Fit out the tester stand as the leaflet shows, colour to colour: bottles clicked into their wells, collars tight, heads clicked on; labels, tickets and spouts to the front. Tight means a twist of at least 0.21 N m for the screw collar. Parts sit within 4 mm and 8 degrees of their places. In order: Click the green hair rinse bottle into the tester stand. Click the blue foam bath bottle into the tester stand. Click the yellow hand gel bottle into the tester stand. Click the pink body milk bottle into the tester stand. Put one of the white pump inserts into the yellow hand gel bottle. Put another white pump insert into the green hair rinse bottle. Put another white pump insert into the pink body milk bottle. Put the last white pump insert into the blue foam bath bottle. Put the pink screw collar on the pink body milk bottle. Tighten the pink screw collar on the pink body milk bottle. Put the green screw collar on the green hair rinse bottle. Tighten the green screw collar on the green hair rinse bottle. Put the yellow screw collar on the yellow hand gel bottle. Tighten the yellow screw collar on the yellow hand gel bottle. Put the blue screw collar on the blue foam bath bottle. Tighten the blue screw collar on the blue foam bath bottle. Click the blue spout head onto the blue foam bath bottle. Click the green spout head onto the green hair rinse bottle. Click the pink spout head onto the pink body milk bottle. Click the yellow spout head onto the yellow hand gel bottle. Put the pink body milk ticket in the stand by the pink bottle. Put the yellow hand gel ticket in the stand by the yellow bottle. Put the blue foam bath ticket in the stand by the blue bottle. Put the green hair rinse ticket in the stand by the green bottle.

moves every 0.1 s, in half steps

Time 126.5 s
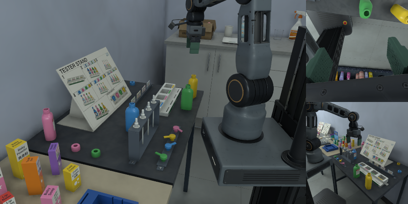C526 R548573538500600501498499600094e579505461

R500500500500500500480
R500508502500494500500
R502522506500482500500
R501546512500464500500
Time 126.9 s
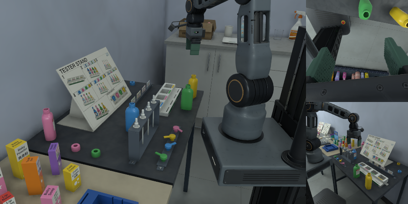C526 R548576539500600500490499599081e579505462

R503566518500448500500
R505580524500436500500
R505588524500430500500
R503590524500428500500
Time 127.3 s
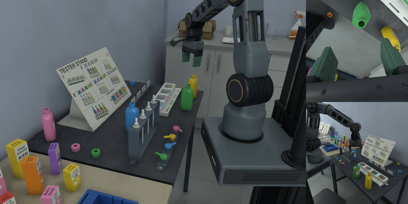C526 R549591543500600500452500588074e576507470

R503590524500428500500
R505588526500428500500
R505584524500432500500
R503570520502444500500
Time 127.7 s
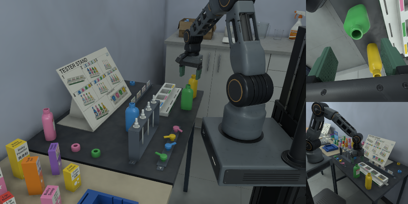C526 R550612548500600499412501548074e573512482

R501550514502458500500
R502528508500476500500
hold
R500502500
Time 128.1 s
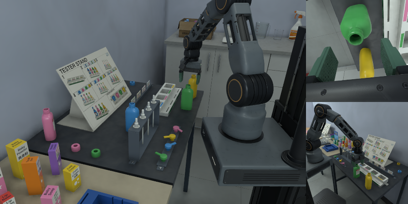C526 R550617550500600500406501534074e572515487

hold
hold
R498504494500498502500
R493514484502496502500
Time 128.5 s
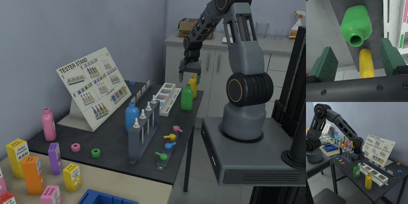C526 R550618549500600500406500534074e572515486

R491526480
R491536482
R495548490500498500500
R498556494
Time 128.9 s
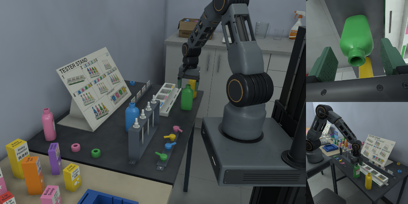C526 R549624546500600501405499532074e570516488

R500554498
R500544500500500500475
R500528500
R500512500
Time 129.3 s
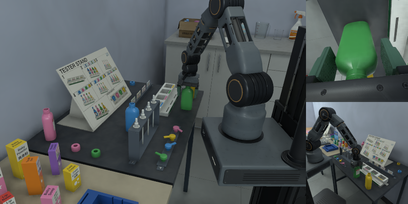C526 R549634546500600500405500532074e568520493

hold
hold
hold
hold
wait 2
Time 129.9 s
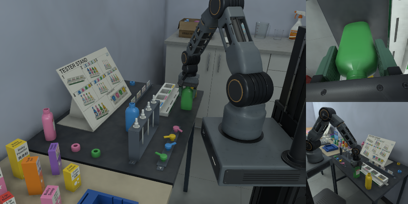C526 R549634546500600500405500532057e568520493

R498490502500502500500
R496478504500506500500
R489470513500518500500
R481470523500532500500
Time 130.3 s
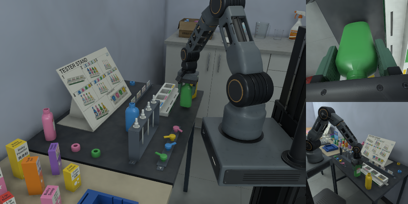C526 R547630548500600501409499540057e568519492

R470470537500548500500
R462470546500562500500
R457470552500570500500
R455474554500572500500
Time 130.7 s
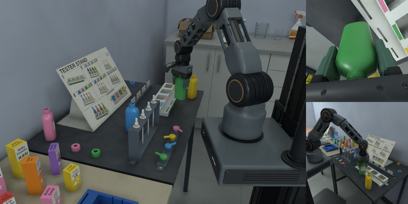C526 R540624556500600501430500572057e566522494

R455478554500572500500
R455484554500574500500
R455490554500574500500
R455496552502572500500
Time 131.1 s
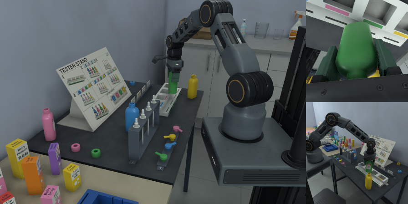C526 R531621567500600500476500597057e561529500

R457500550502570500500
R460500548500566502500
R470502539500552502500
R481506525500534500500
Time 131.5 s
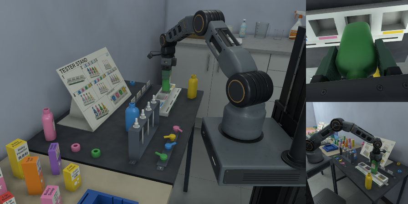C526 R523621577500600500524500597057e557538506

R489506511502518500500
hold
hold
R500502500
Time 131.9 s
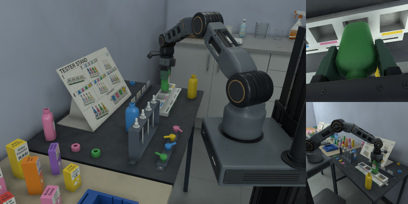C526 R522621578500600501529499596057e556540507

R500512500
R500522500
R500532500
R500536500
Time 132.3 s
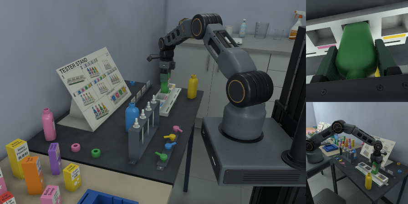C526 R522627578500600501529499596057e556542508

R500538500
R500534498
R500528500
R500522500
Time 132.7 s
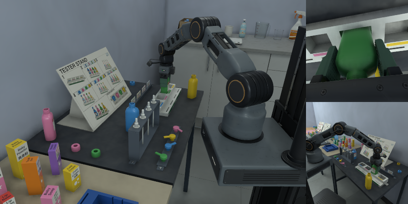C526 R522632578500600501529499596057e555545510

R500522500
R500526500
R500528500
R500524500
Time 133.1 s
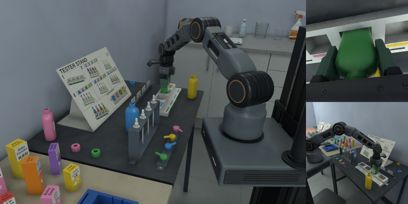C526 R522633578499600501529499596058e555545510

R500510500
R500500500
R500496500
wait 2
R500496500498500498513
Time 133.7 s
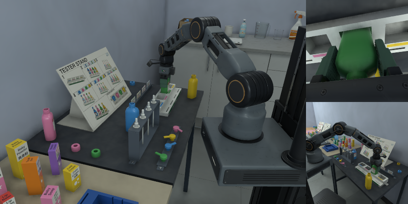C526 R522633578499600501529499596057e555545510

hold
hold
R500496500500500500500
hold
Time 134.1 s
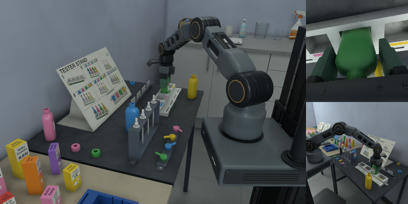C526 R522632579500600501529499596070e555545510

hold
R500490498
R500472500
R500446498
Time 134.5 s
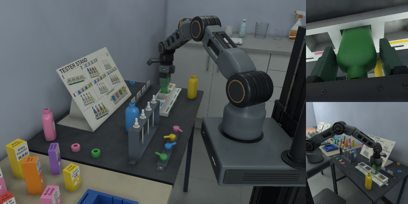C526 R522630578500600501529499596070e555544509

R498424498500498500500
R493420490500494500504
R483436479500486500500
R468460458498474500500
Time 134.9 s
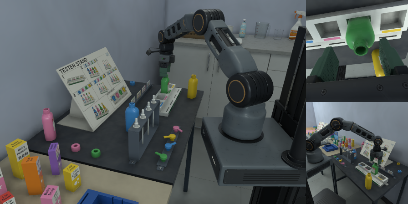C526 R520615576499600501524499597071e556536504

R453480440498462500500
R442492421500452500500
R438500409500444498500
R439504401500440498500
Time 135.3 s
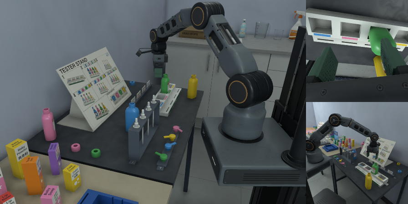C526 R509612561500600501492499600074e552529496

R441506399500440500500
R443506399500440500500
R447508397498440500500
R451508393498440500500
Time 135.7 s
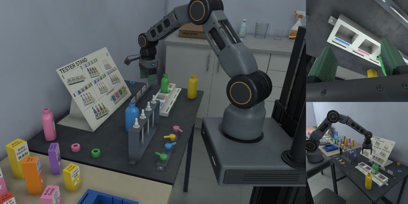C526 R497614540500600501450499587074e548524486

R457508392498440500500
R461506390500440500500
R468508388500440500500
R474508389498442500500
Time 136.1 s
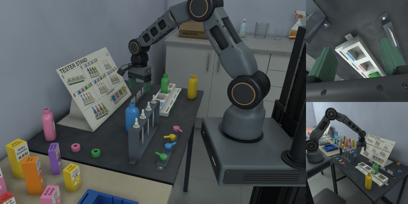C526 R488616517500600501418499557074e546519475

R475508391498442500500
R481506407498450500500
R486504429500464500500
R492502458500480500500
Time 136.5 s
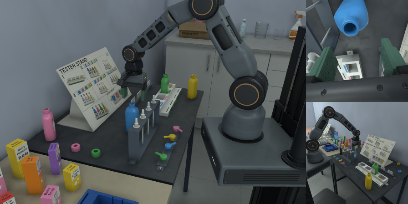C526 R484617499500600501404500527074e545517467

R497500482
R500500496498498500500
hold
R500500502
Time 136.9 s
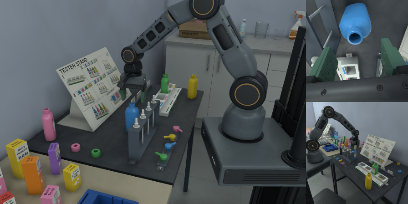C526 R484617495500600500402500521074e545517466

hold
hold
R497508488
R493518478500502502500
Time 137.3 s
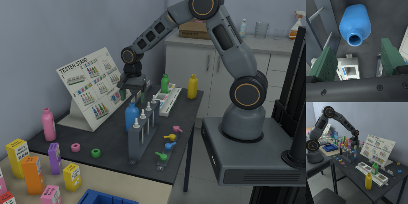C526 R483618494500600500402500522074e545517466

R493530474
R497538480
R499550488
R498556496
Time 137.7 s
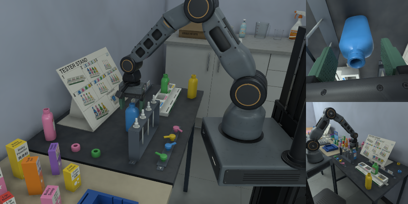C526 R483627490500600500402499522074e541519466

R500552500
R500540500500500500474
R500522500
hold
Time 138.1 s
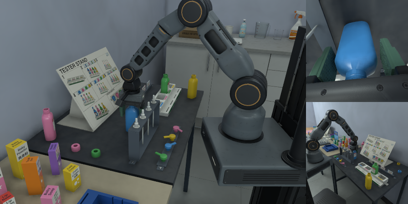C526 R482634490500600500402500522067e537523467

R500500500
hold
hold
R500498500
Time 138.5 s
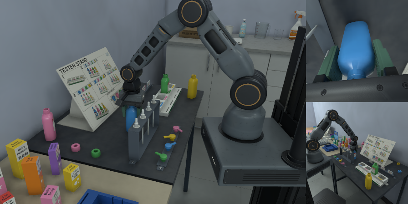C526 R482634490500600500402499522051e537523467

R500486504500504500500
R501474512500510500500
R502472530500524500500
R505478550500540500500
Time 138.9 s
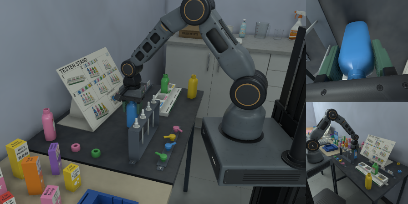C526 R483629494500600500406499534049e539522468

R512478573500558500500
R518476585500570500500
R526474589500576500500
R532476586500578500500
